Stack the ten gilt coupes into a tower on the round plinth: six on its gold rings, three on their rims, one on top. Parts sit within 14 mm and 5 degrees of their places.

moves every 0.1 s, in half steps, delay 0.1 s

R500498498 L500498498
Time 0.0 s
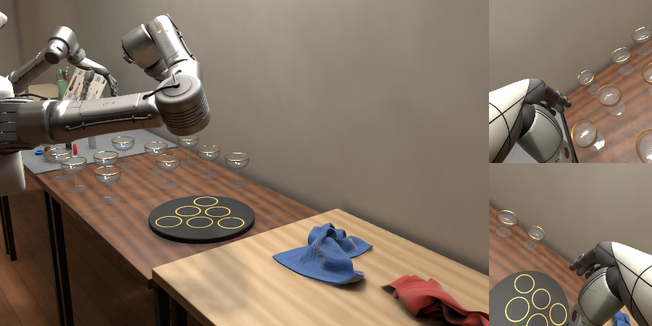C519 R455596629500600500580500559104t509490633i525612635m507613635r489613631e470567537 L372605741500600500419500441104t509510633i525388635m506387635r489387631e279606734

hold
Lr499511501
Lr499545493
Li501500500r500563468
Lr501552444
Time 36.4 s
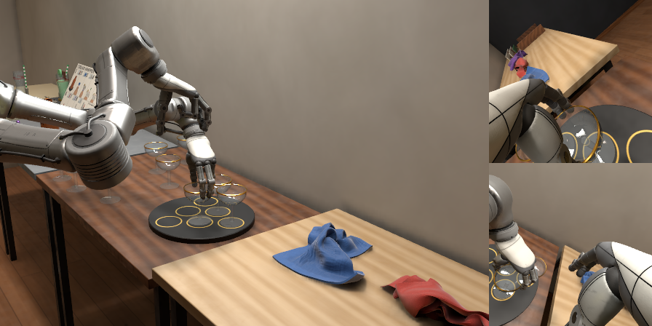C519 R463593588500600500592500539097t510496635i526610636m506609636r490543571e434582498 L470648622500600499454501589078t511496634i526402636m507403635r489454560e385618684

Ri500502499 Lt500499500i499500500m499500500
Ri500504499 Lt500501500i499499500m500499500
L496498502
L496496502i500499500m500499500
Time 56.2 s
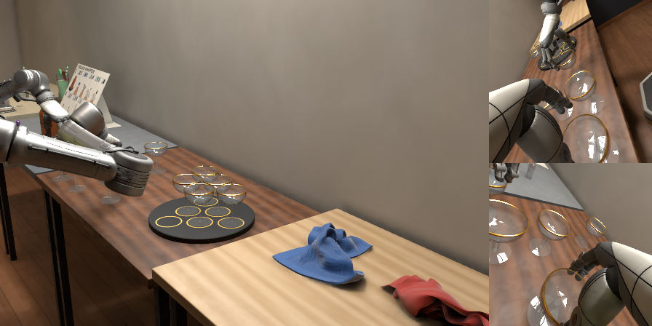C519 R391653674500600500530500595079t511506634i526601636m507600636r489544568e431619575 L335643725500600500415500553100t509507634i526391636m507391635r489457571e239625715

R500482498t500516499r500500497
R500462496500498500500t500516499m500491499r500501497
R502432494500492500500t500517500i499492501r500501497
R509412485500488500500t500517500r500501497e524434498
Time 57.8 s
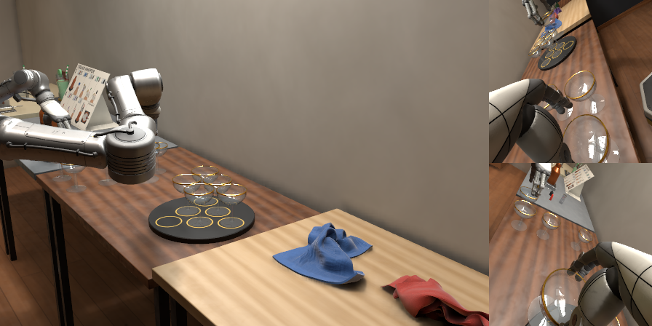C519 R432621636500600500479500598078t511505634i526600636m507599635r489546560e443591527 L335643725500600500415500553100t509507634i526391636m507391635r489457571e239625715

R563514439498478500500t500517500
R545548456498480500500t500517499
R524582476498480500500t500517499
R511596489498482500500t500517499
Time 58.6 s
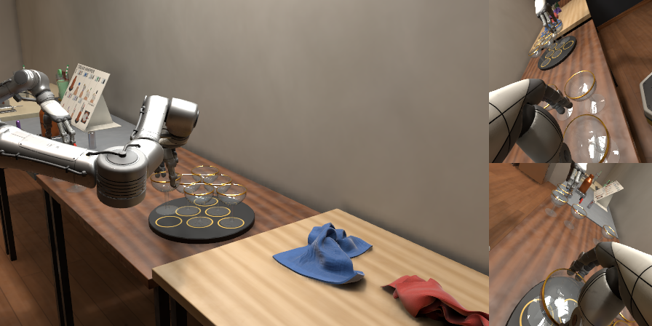C519 R446641623500600500454500589078t511505634i525600636m507599635r489546560e439602518 L335643725500600500415500553100t509507634i526391636m507391635r489457571e239625715

R500498496t499517500
Rt499517500
Rt499517499
Rt499517499
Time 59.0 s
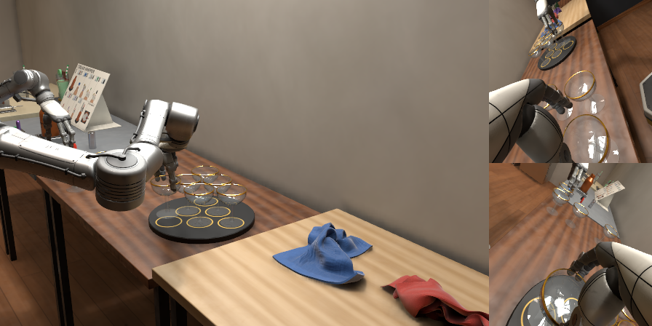C519 R446642623500600500453500588078t511505634i525600636m507599635r489546560e439603518 L335643725500600500415500553100t509507634i526391636m507391635r489457571e239625715

R500504496t499517499 L498504496
R500514496t499517500 L500518496
R500522496498500500500t499517500 L500530496
R500520498t499517500 L500536496
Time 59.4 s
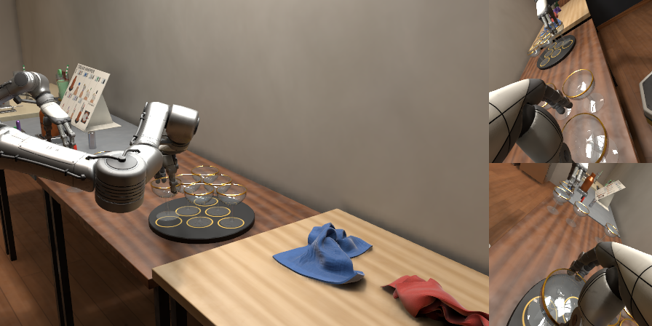C519 R447645622500600500453500588078t511505634i525600636m507599635r489546560e439603518 L335646725500600500415500553100t509507634i526391636m507391635r489457571e239626715

R500516498t499517499 L500534498t501496500i500503500m500503500
R498510498t499517499 L500524498t501493500i500506500m500507500
R498506498t499508500i500496500m500496500 L500512498t502490500i500508500m500510500
R498502498t500500501i500499500m500499500 L498502496t502490500i500509499m500510500
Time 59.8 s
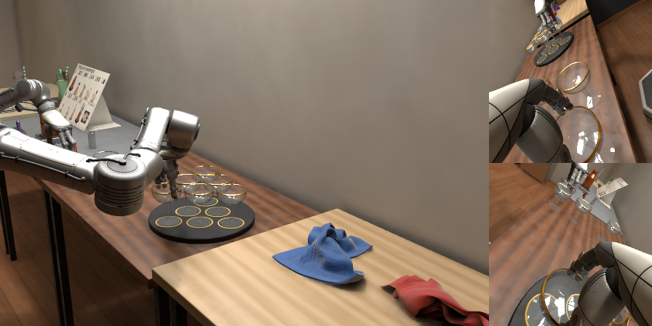C519 R447648622500600499453501589078t511505634i526600636m507599635r489546560e439605518 L335652725500600500415500553089t510501634i526396636m507396635r489457571e239629712

Rt500499500i500501500m500501500 Lt501495500i500510500m500510500
R500500496 Li500498500m500501500
R500496496t500501500i500502500m500502500 Lt500490501i499499501m500502500r500500499
R500490496t500500501 Lt501482500i499503500m500504499r500500497
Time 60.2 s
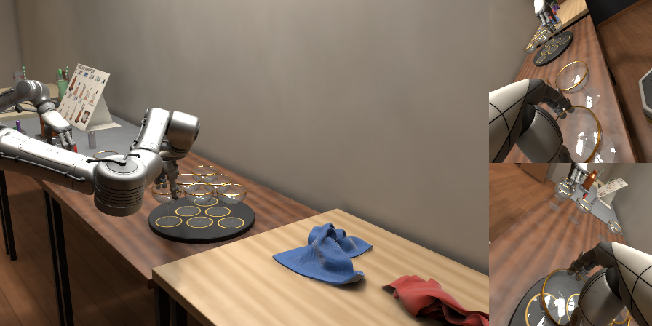C519 R447648622500600499453501588082t511503634i526601636m507601635r489546560e438606518 L335653725500600500415500553081t511498633i526400636m507402636r489457571e238629712

R500478496t499495500i500505500m500505500r500500501 L500498498t501480500i499508500m499508499
R498462498t498489499i500509500m500508500r500498505 Lt500483499m499510499r500500497
R497452486t499491499r500499506 L500488498t500482499i500510500m500512499r500500497
R495454464r500499506 L500474498t500482499r500500497
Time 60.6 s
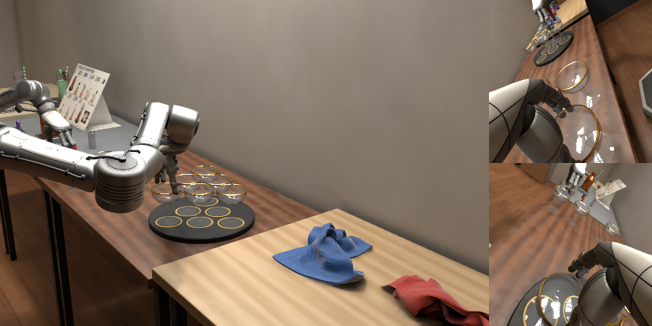C519 R447643622500600499453501588097t510495634i526609636m507608635r489545563e439604518 L335653725500600500415500553078t511494634i525400635m507401635r489457567e239629712

R492458444502500500500r500499506 L502448494t500482500i500509501r500500497
R490460431i500499500e485470437 L505420492500504500500t500481499i499508501m500510499r500499497
R488462425r500499503e480468431 L515400487500506500500t500481500r500499497
R488466423e476470432 L527392482500506500500t500481499
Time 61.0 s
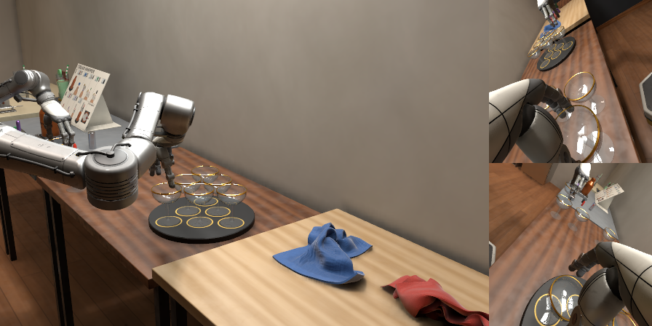C519 R445635611500600500453500589101t509492633i526610636m507609635r489544570e437598509 L336641724500600500416500555077t511495634i526401636m507401635r489456563e240624716

R488468421e473472432 L542396471500508500500t500481499r500499498
R490470419e469472432 L557408461500508500500t500481499
R490472423e467472434 L570426450498508500500t500482499r500499499
R490478429e467472442 L582444443498508500500t500482499r500498499
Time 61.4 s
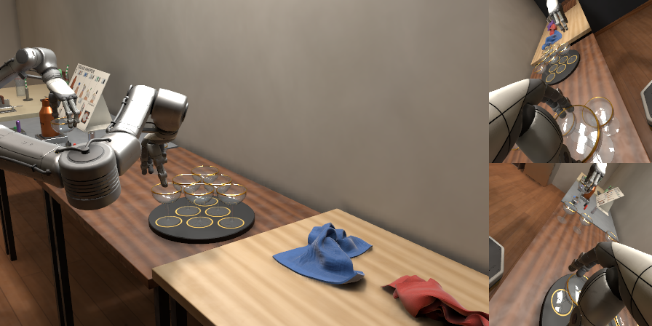C519 R443628595501600500454500589101t509493633i526610635m507609635r489543571e431592494 L346621718500600501419499559077t511494634i526401636m507401635r489455561e249611728

R491486439 L591464439500510498500t500482499
R494494450 L595480436500510498500t500482500
R495500466 L591492439500510498500t500482500
L584496445498508496500t500482500e576414526
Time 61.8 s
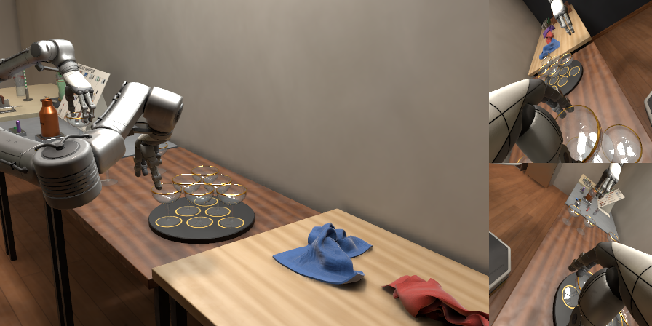C519 R441626583500600500453500589101t509493633i526610635m507609635r489543571e424587483 L365614705498600501424498565077t511495634i526401636m507401635r489453560e264592739

L576498450498506496500t500481499e590474525
L582498447498506496500t500481499e616540527
L594496440498510496500t500481499
L599498434500512496500t500482499
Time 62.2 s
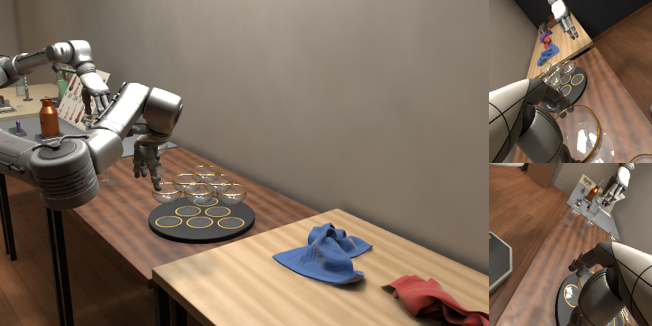C519 R441626583500600500453500588101t509493633i526610635m507609635r489543571e423586482 L382614694499600500427499568077t511494634i526401636m507401635r489453560e284584744

L599496430500512498500t500482499
L599496430500510498500t499482499
L597496430500510496500t499481499
L597498432500510496500t499481500
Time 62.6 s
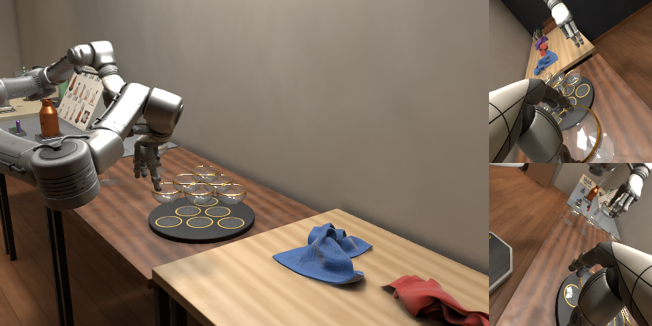C519 R441626583500600500453500588101t509493633i526610635m507609635r489543571e423586482 L402614681499600500433499574077t511495634i526401636m507401635r489453560e315595744

L597498432500512498500t499482500
L599498432500512498500t499482499
L599498432500510498500t499481499
L597498432500510496500t499481499
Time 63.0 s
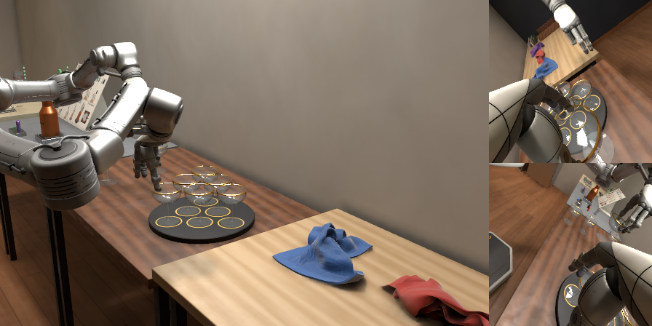C519 R441626583500600500453500588101t509493633i526610635m507609635r489543571e423586482 L422613668498600500439499579077t511495634i526401636m507401635r489453560e341598736

L597498434500510496500t499482499
L597498434500510498500t499482499
L597498434500510498500t499482499
L597500432500510496500t499481499
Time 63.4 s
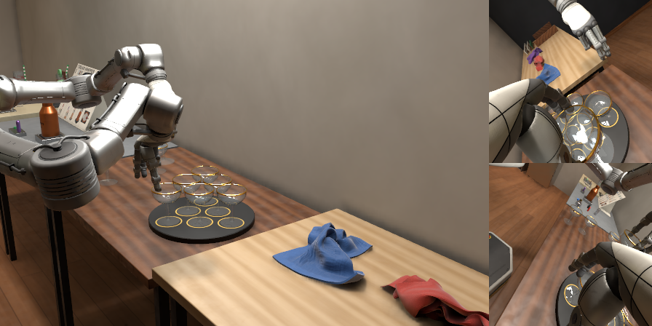C519 R441626582500600500453500588101t509493633i526610635m507609635r489543571e423586482 L442613654498600500444499583077t511495634i526401636m507401635r489453560e363597723

L595500434500510496500t499481499
L595500434502508496500t499482499
L595500434502508496500t499482499
L595504434500508498500t499482499
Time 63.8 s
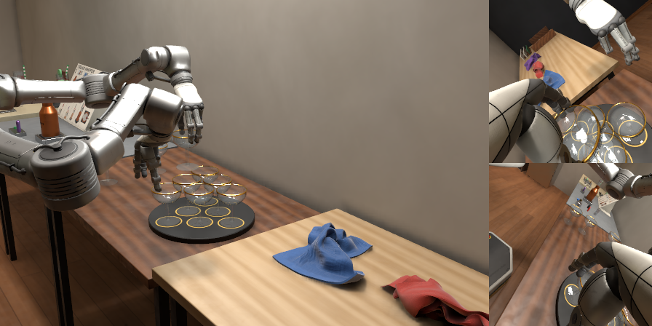C519 R441626582500600500453500588101t509493633i526610635m507609635r489543571e423586482 L463613641499600500449499586077t511495634i526401636m507401635r489453560e380593706

L589508439500506498500t499482500
L570514450502504496500t499482500
L547518464502504496500t499482499
L525514482t499481499
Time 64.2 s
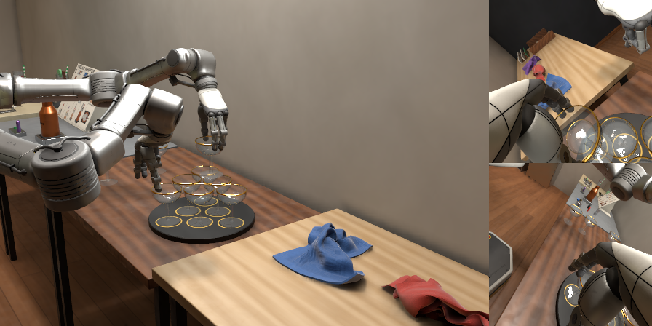C519 R441626582500600500453500588101t509493633i526610635m507609635r489543571e423586482 L480615629499600500453499588077t511495634i526401636m507402635r489453560e392588686

L507506493t499481499
Lt499482499
Lt499482499
Lt498482499
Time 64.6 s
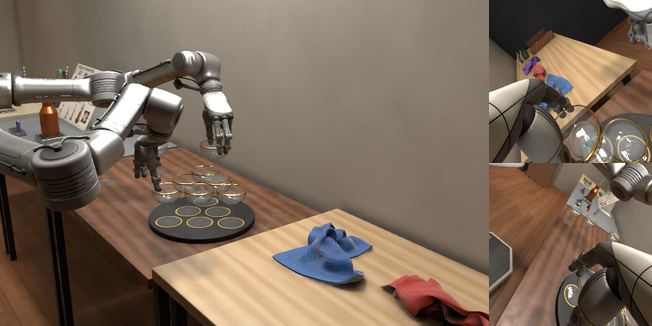C519 R441626582500600500453500588101t509493633i526610635m507609635r489543571e423586482 L482616628500600500454500589077t511495634i526401636m507402635r489453560e394587681

Lt498482499
Lt498482499
R496498502 Lt498482499
L494498502t498482499
R496498502 Lt498482499
L496496502t498482500
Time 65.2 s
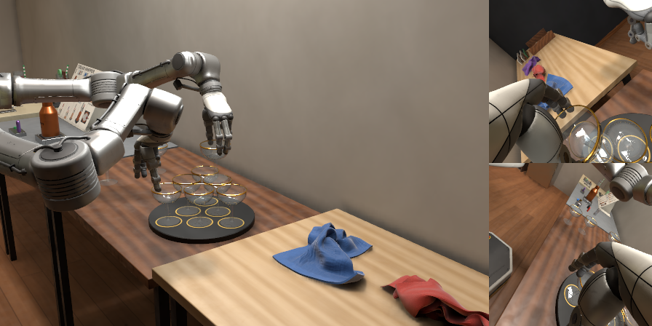C519 R441626582500600500453500588101t509493633i526610635m507609635r489543571e423586482 L482617628500600500454500589077t511495634i526401636m507402635r489453560e393587681

Lt498482500
R495498508 L496500500t498481499
R486500523500502498500 L496512500498500500500t498481499
R477502542500506498500 L498520502t498481499
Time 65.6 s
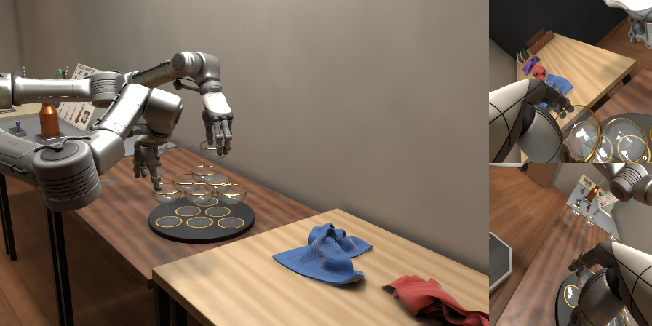C519 R441626584500600500454500589101t509493633i526610635m507609635r489543571e424587482 L482617628500600500454500589077t511495634i526401636m507402635r489453560e393588681

R470504557500508500500 L498522502t498482499
R465506567500510500500 L496518502t498482499
R462506575500510500500e532516554 L496512502t498482499
R458506580502512500500 L496506502t499490500i500504500m500506500
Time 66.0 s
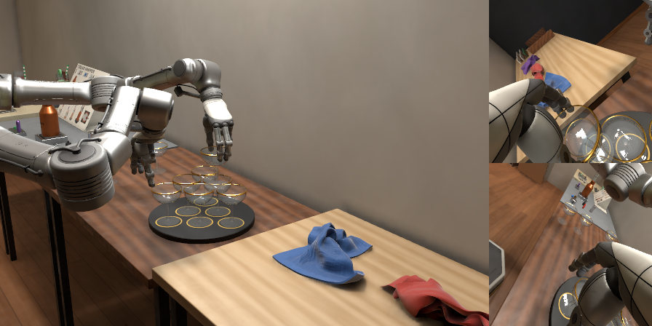C519 R435628596500600499459501591101t509493633i526610635m507609635r489543571e428589489 L482622628499600499454500589077t511495634i526401636m507402635r489453560e393591681

R458506582502512500500 Lt500499500i500501500m500501500
R459508584502514500500 Lt500501500i500499500m500499500
R459508584502514500500
R459508584502514498500 L496498502t500500501i500499500m500499500
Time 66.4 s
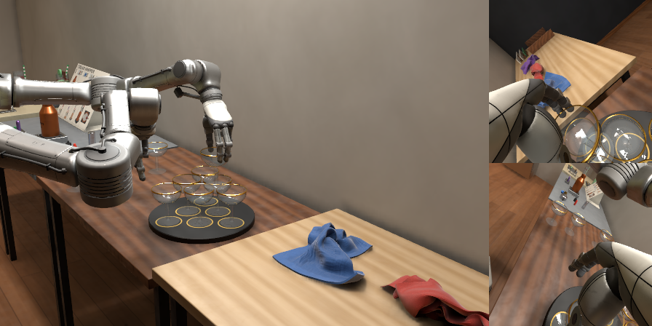C519 R427629613500600499468500595101t509493633i526610635m507609635r489543571e435593502 L482622628500600499454500589081t511497634i526400635m507400635r489453560e393591681

R457506584502514498500 L496490502t500501500i500499500m500499500
R457506584502516500500 L494478500t499504500i500496500m500496500
R457508584500516500500 L494462500t499508499i500492500m500493500r500502505
R459508584500516500500 L491452511500498500500t499509500i500491500m500492500r500503507
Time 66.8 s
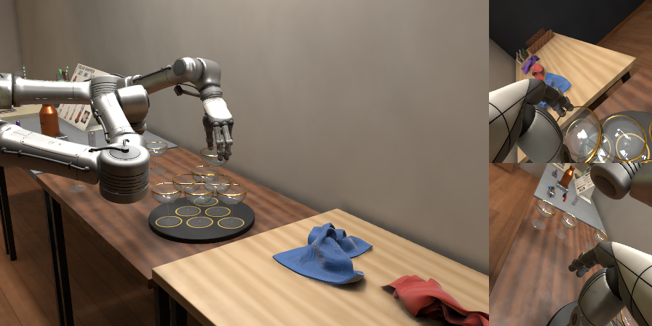C519 R419631630500600500478500598101t509493633i526610635m507609635r489543571e440598519 L482620628500600499454500589087t510499634i526396635m507397635r489453560e393590681

R459508584502516498500 L480450532500496500500i499495500r500503507
R459508584502516498500 L465460559500494500500i499500500r500501506
R457508584502516500500 L451476584500492500500e462504581
R459508584500516500500 L444492599500490500500i500501500m499500500
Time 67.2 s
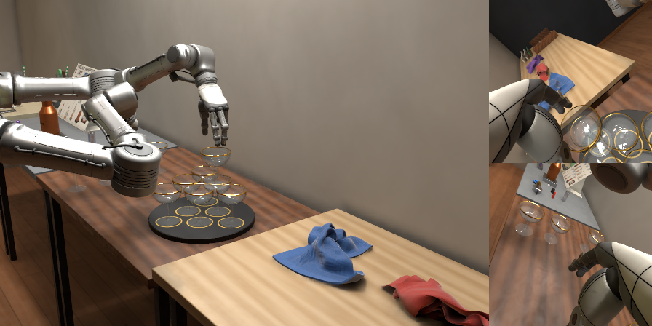C519 R411633647500600499489501599101t509493633i526610635m507609635r489543571e442603539 L478611636500600500451500587101t509507634i525390636m507391635r489456569e391587687

R459508584500516498500 L440502603500488500500r500500501
R459506584502516498500 L440508603500488500500
R458506582502516500500 L442510603500488502500
R460508581502516500500 L442512601500488502500
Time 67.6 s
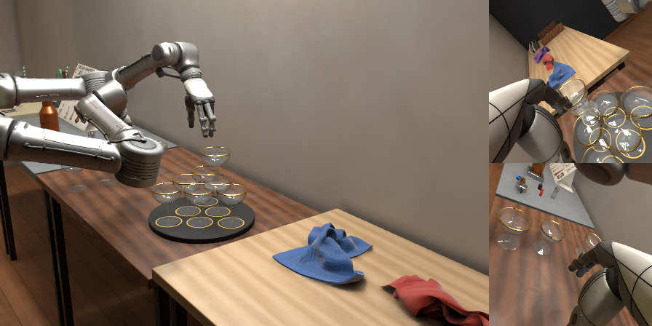C519 R403635665500600499501501600101t509493633i526610635m507609635r489543571e440606559 L466612658501600500444500583101t509507634i525391636m507391635r489456571e379591707

R460508581502516498500 L442512601500488502500
R460508581502516498500 L442512601500488502500
R460508579502514500500 L442512601500486502500
R460508579502514500500 L444512599500486500500e428504554
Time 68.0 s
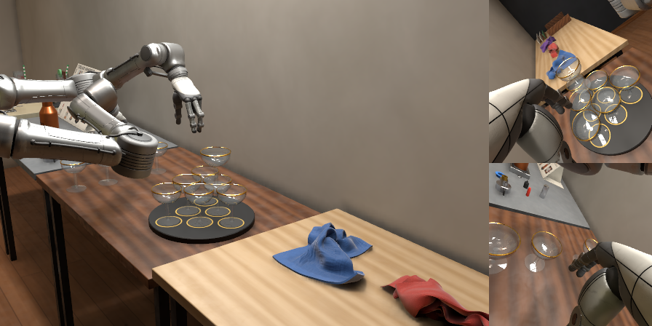C519 R395637682500600499512501599101t509493633i526610635m507609635r489543571e433607578 L454615680500600500437500577101t509507634i525391636m507391635r489456571e365595722

R460508579502514500500 L444512599500486500500e424504550
R460508579502514500500 L444510599500486502500
R462510577502514500500 L444510597500486502500
R466512573502512498500e447490568 L444510597500488502500
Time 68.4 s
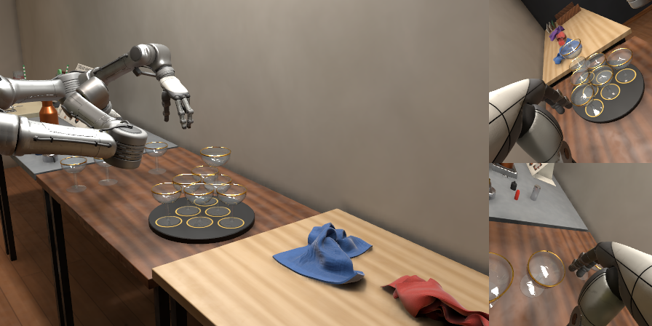C519 R387639699500600499521501598101t509493633i526610635m507609635r489543571e424607595 L443617701500600500429501570101t509507634i525391636m507391635r489456571e348597733

R467514569502510498500e455472562 L444512599500488500500
R471514559502508500500e464458553 L444514599500488500500
R477516544502508500500e473458540 L444518597502486502500
R488512527e482468528 L445524595502488502500
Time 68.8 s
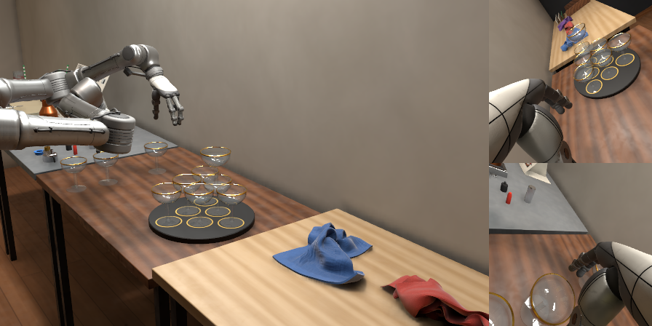C519 R380642713500600499528501596101t509493633i526610635m507609635r489543571e415602608 L432621722501600499423501564101t509507634i525391636m507391635r489456571e333597740

R497504510 L447538590502488502500
L452554582500490500500
L461572565500490500500
R500498498 L473578544500492500500
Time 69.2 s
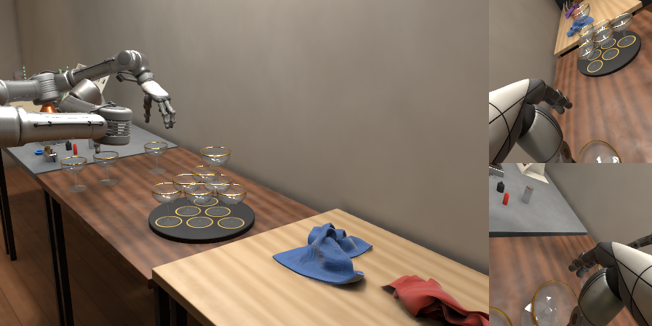C519 R380643716500600500529500596101t509493633i526610635m507609635r489543571e413598611 L422630741500600499418501557101t509507634i525391636m507391635r489456571e320599743

L484568523502492500500
L493546507
L498520498
L500504496
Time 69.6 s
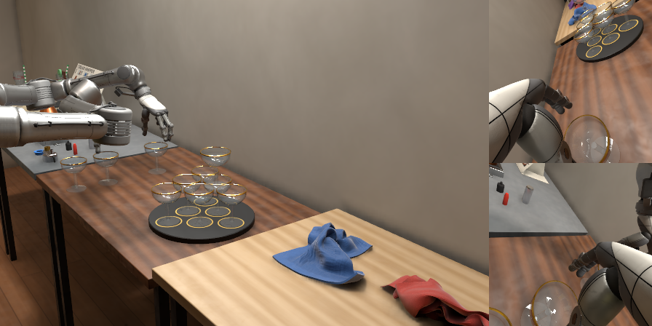C519 R380643716500600500529500596101t509493633i526610635m507609635r489543571e413598611 L419643746500600500415500553101t509507634i525391636m506391635r489456571e315604743

hold
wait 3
R500498494 L500494496
hold
L500496496
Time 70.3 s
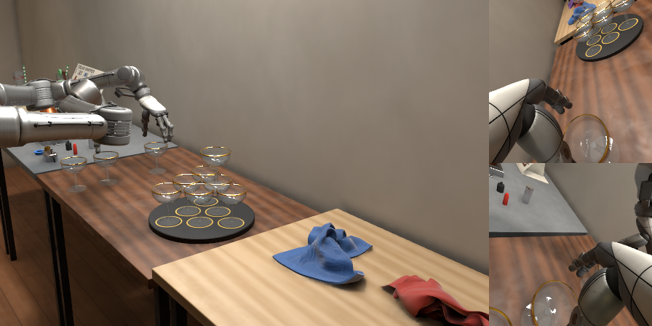C519 R380643716500600500529500596101t509493633i526610635m507609635r489543571e413598611 L419643746500600500416500553101t509507634i525391636m506391635r489456571e315605743

L500498496
hold
R498500498
R498510496e500490502
R500524496e502484502
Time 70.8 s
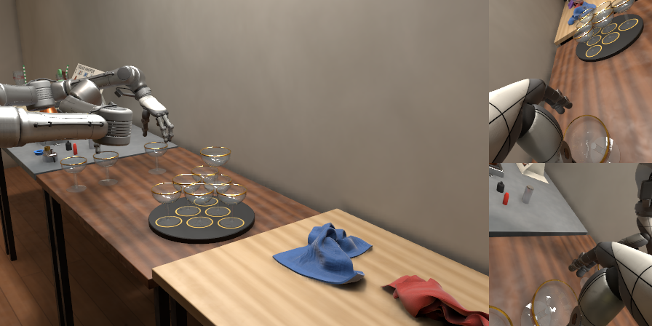C519 R380643716500600500529500596101t509493633i526610635m507609635r489543571e413598611 L419643745500600500416500553101t509507634i525391636m506391635r489456571e315605743

R500534496e502482502
R500538496t500502500i500498500m500498500e498484506
R500528498t501506500i500495500m500495500e498486504
R500518498t501509500i500492500m500492500e496488506
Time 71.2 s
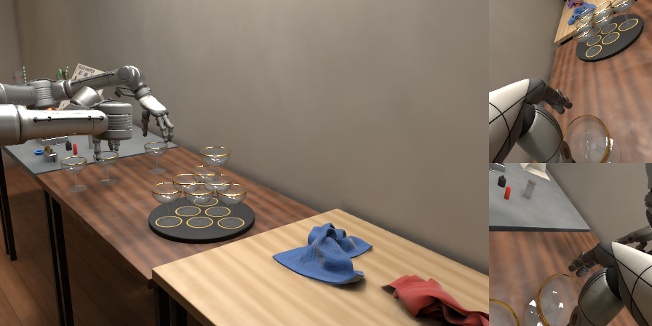C519 R380650716501600500529500596100t509493633i526609636m507609635r489543571e414594611 L419643745500600500416500554101t509507634i525391636m506391635r489456571e315605743

Rt502510500i500491500m500490500
R500500496t502510500i500490500m500489500
Rt500499500i500496500m500495500
Rt500506501i499500500m500499500
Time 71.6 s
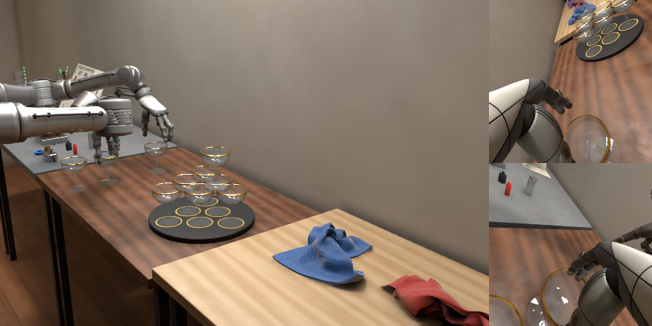C519 R380653716500600500529500596080t511503633i526599635m507599635r489543571e414593612 L419643745500600500416500554101t509507634i525391636m506391635r489456571e315605743

Rt501514501i499498501m500497500r500500498
Rt501522500i499494501m500494500r500500497
Rt501520499i500491500m500491499r500500497
Rt500518499i500490500m500490499r500500497
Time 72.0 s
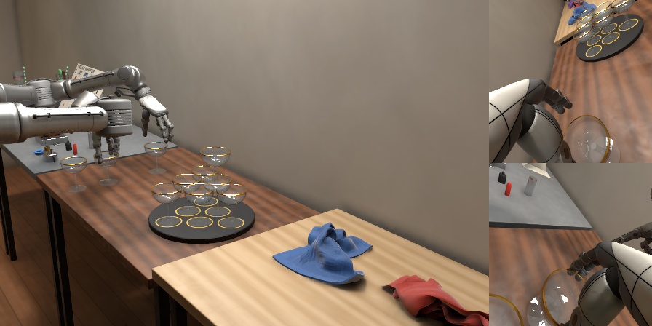C519 R380653715500600500529500596079t511505634i525600636m507600635r489543569e414593611 L419643745500600500416500554101t509507634i525391636m506391635r489456571e315605743

R500484498t500517499r500500497e498474506
R502464496t500518500r500500497e501444508
R509436489500502500500t500518500r500501497e508420499
R519414480500504500500t500518500r500501497e517422487
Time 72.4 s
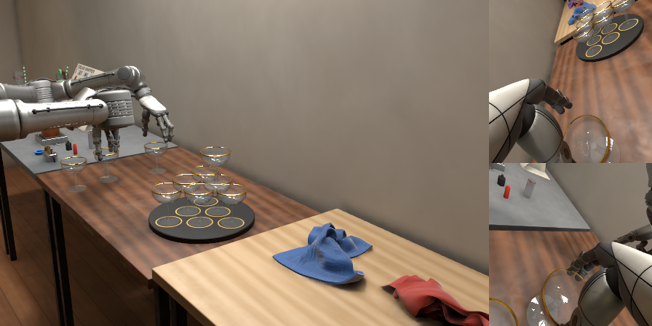C519 R380649715501600500530500596078t511505634i526599635m507599635r489543565e414587612 L419643746500600500416500554101t509507634i525391636m506391635r489456571e315604743

R540404469500506500500t500518500r500501497e530434470
R557410455500506500500t500518500e540444453
R574426444498506500500t500518500r500501498e546452442
R583442437498506500500t500518500e549478436
